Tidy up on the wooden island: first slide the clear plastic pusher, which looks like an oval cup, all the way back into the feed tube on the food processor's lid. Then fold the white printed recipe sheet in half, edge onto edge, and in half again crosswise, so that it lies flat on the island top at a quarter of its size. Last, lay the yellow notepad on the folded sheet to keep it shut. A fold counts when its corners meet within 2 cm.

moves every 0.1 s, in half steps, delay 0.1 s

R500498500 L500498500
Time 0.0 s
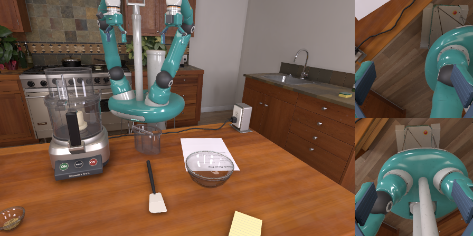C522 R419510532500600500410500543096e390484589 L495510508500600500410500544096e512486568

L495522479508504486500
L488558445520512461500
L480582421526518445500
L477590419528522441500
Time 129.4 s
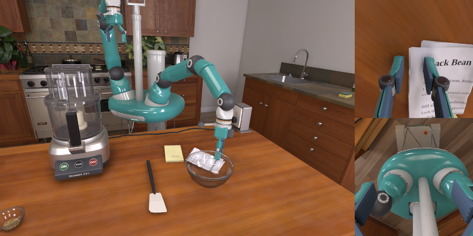C522 R419510532500600500410500544096e390484589 L549618437494599486460484410027e525533505

L495502490
L497502489
L495502490
L497502492
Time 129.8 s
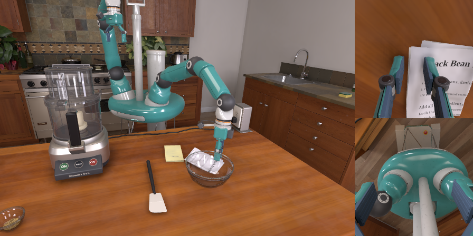C522 R419510532500600500410500544096e390484589 L548618435494599486460484410027e524534504

L497502494
hold
hold
L497502494
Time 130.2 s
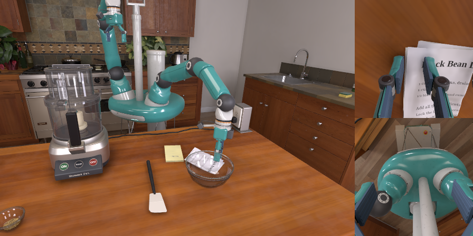C522 R419510532500600500410500544096e390484589 L548618434494599486460484410027e524534504

L495502493
L495500493
L497500492
L497500492
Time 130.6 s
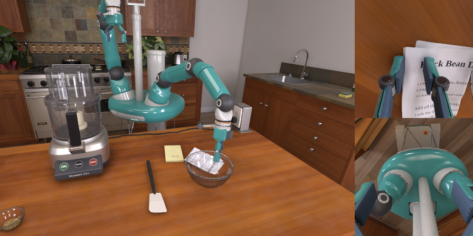C522 R419510532500600500410500544096e390484589 L547618433494599486460484410027e524535503

L497500492
L497500492
L497500494
L497500497
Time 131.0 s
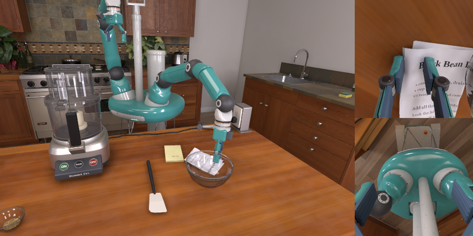C522 R419510532500600500410500544096e390484589 L546618431494599486460484410027e523537502

hold
hold
hold
L501500501489500506500
L502498504475500512500
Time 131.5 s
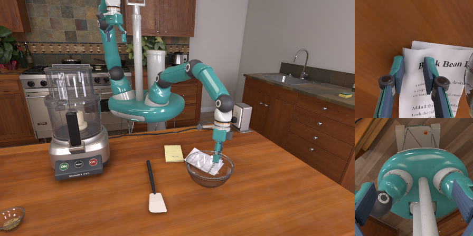C522 R419510532500600500410500544096e390484589 L546618431493599484460483410027e524535503

L503498506469500512500
L503498506471500514500
L502500504471500514500
L502500504472500512494
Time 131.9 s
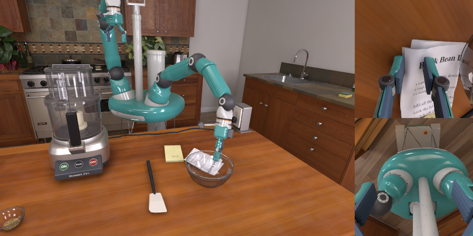C522 R419510532500600500410500544096e390484589 L547617432484592463463460416027e528528510

L502504504478500509500
L502506504485500508490
L500506500
hold
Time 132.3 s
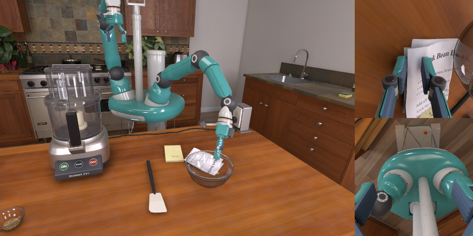C522 R419510532500600500410500544096e390484589 L547617434478584451466446423016e531527513

L498504496504500498500
L497504494510500495500
L497506492518500492500
L497506492526500489500
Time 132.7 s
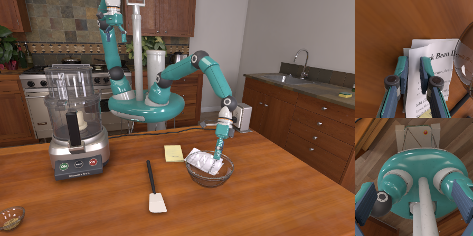C522 R419510532500600500410500544096e390484589 L547617433480586453465449421016e530527512

L497506492529500486500
L497506492529500486500
L497506492531500488500
L498506493529500486500
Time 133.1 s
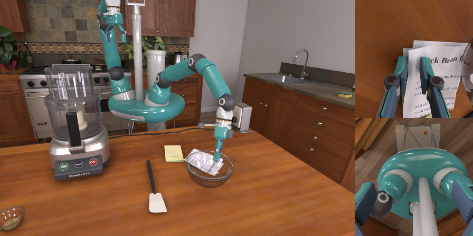C522 R419510532500600500410500544096e390484589 L546618432489596475461473412017e525534505

L498506493529500486500
L498506496528500488500
L500506497517498491500
hold
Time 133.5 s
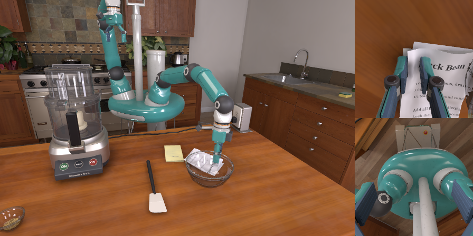C522 R419510532500600500410500544096e390484589 L546619431497600494459493409017e521543499

hold
hold
L501502499508500497500
L501502499517500494506
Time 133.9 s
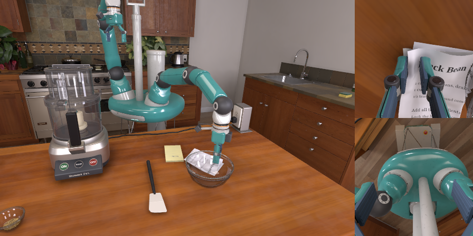C522 R419510532500600500410500544096e390484589 L546619431499600496460496409017e520544498

L500500500513500495500
L502502504506500497513
L505502510501500499500
L505502510497500500500
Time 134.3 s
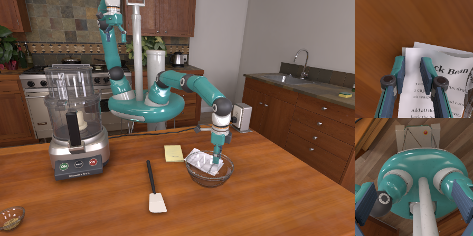C522 R419510532500600500410500544096e390484589 L546619431502600504459504409029e518551495

L505502507492500503500
L503504506490500505500
L502502504493498505500
hold
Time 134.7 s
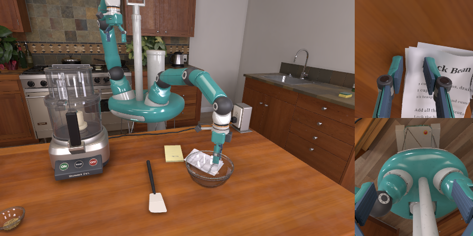C522 R419510532500600500410500544096e390484589 L546619432499600498459498409030e520543498

L501502501500500500500
hold
hold
L501502501496500502497
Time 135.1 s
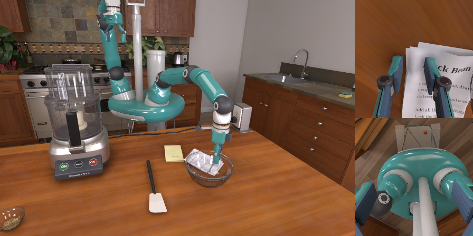C522 R419510532500600500410500544096e390484589 L546619432499600497459497409030e521543498

L501500501490502505500
L501500501489512506500
L501500501487522505493
L503500503490518505500
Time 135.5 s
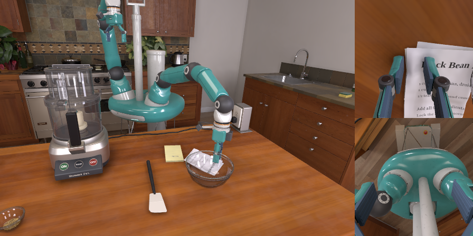C522 R419510532500600500410500544096e390484589 L546618433495599491454490412026e523538501

L504502504493508505490
L506502505494502503500
L504502504494500503500
hold
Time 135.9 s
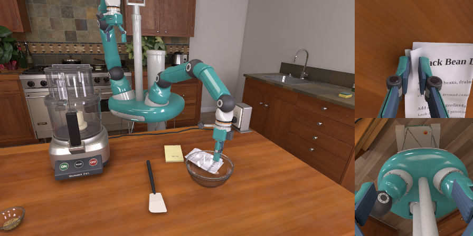C522 R419510532500600500410500544096e390484589 L547618434492599486449483415012e524536503

L501502501
L500502497
L498502496
L497502494
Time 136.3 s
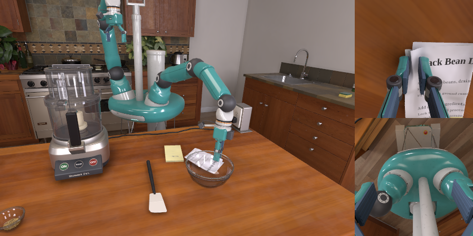C522 R419510532500600500410500544096e390484589 L547618433491598485450483415012e524536503

L495502493
L494502492
L495502490
L495502490
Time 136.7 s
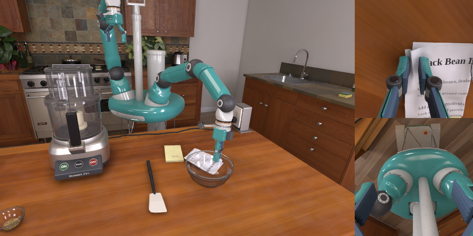C522 R419510532500600500410500544096e390484589 L546618432491599485449483415012e524537503

L495502493
L497502494
hold
hold
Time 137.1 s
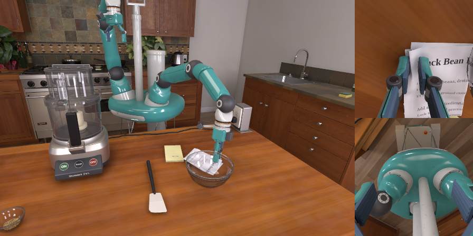C522 R419510532500600500410500544096e390484589 L546618431491599485449483415012e523538502

hold
hold
L498504496506500497500
L498504496511500494505
L498504496510500493500
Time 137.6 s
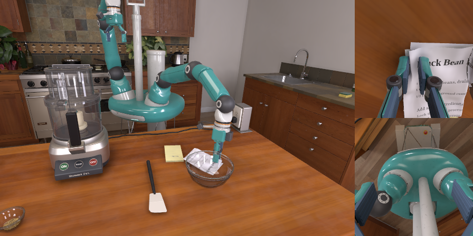C522 R419510532500600500410500544096e390484589 L546618431493599488449486415012e523539501

L497504494507500495509
L498504496506500497500
L498502496504500498503
L498502496
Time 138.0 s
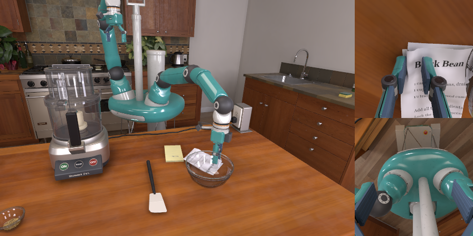C522 R419510532500600500410500544096e390484589 L545618430496600493449492415023e521543499

L498502496501500499500
hold
hold
hold
L500504497510500495500
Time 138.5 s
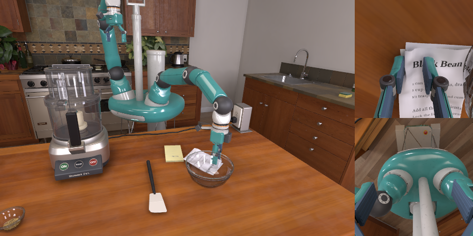C522 R419510532500600500410500544096e390484589 L545618430497600494448493415025e520544498

L500504497518500489508
L500502500517498488500
L503502506512498492516
L506502508506500497500
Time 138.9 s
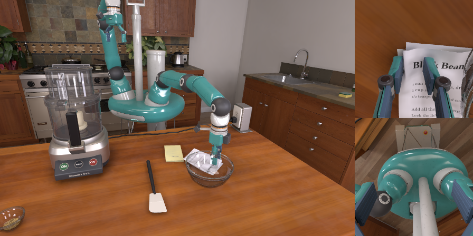C522 R419510532500600500410500544096e390484589 L545619430503600504449505414035e515558493

L509502511500500500500
L516500523
L523502535
L528502540
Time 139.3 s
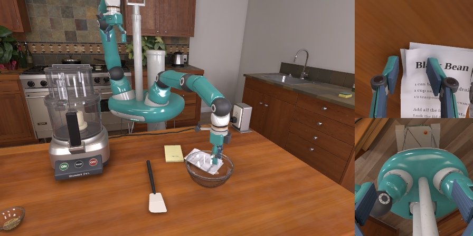C522 R419510532500600500410500544096e390484589 L546619432503600505449506414041e518551495

L530502541
L528504540
L528504540
L528504540
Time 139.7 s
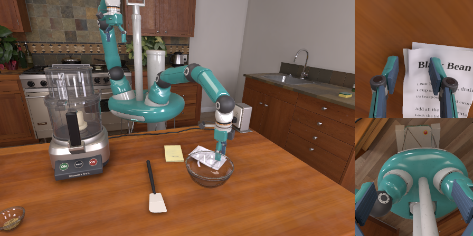C522 R419510532500600500410500544096e390484589 L552618441503600504449505414042e523538502

L527504539
L518504525
hold
hold
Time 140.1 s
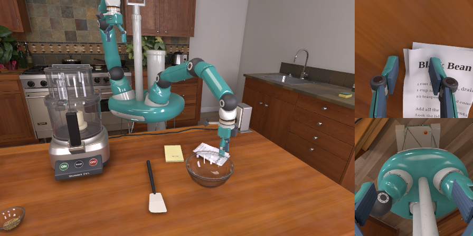C522 R419510532500600500410500544096e390484589 L557618447503600504449505414042e526535505

L502504504
hold
hold
hold
L501482501
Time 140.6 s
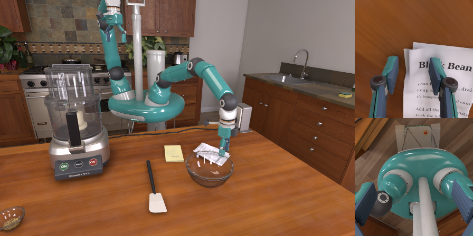C522 R419510532500600500410500544096e390484589 L557618447503600504449505414042e526535505

L499460501
L494432500
L490418502500500500503
L483420501500504500500
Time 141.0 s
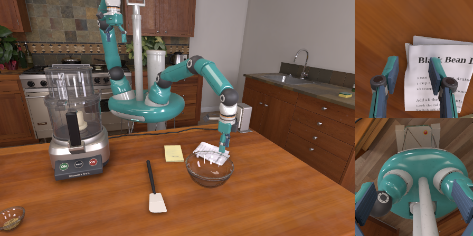C522 R419510532500600500410500544096e390484589 L556608447503600505449506414042e524529507

L472432498500510500508
L457454496497518500500
L445474495497526500509
L435490494497532500500
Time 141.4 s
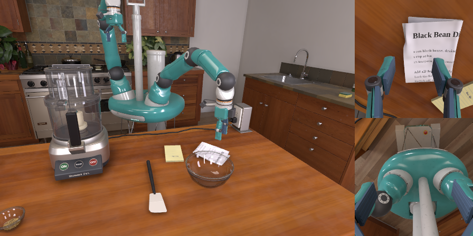C522 R419510532500600500410500544096e390484589 L550597446504600504442505418051e521522509

L429496494496534502511
L428500493496536502500
L428500493496536502511
L426498494494536500500
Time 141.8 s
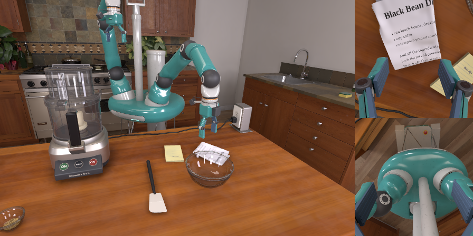C522 R419510532500600500410500544096e390484589 L532596445504600500421503438068e514513511

L426498494494536500511
L428498493497534500500
L428500493497534500512
L428500493496536502500
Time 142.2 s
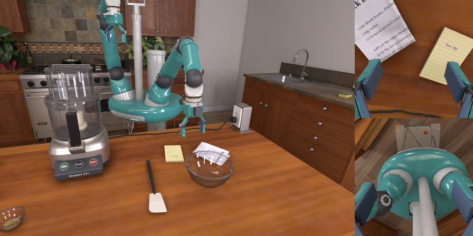C522 R419510532500600500410500544096e390484589 L516596443504600495408501462084e508510512

L429500494496534502508
L442512495496528502500
L457528496497522500500
L477546498499512501500
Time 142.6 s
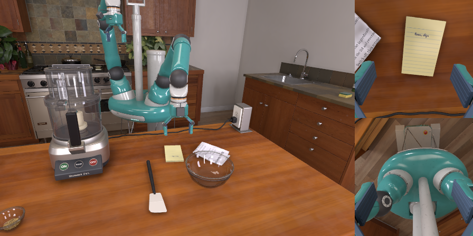C522 R419510532500600500410500544096e390484589 L502598442502600492401500485095e504509511

L493556499
L501536501
L501510501500500500500
hold
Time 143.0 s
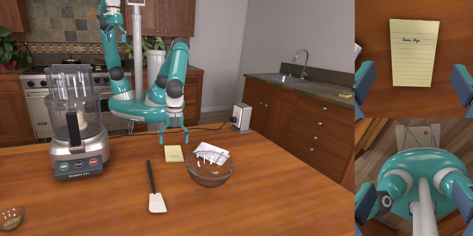C522 R419510532500600500410500544096e390484589 L500608441501600491401500488096e504512508

hold
L500518500
L500538500500502500500
L500542503
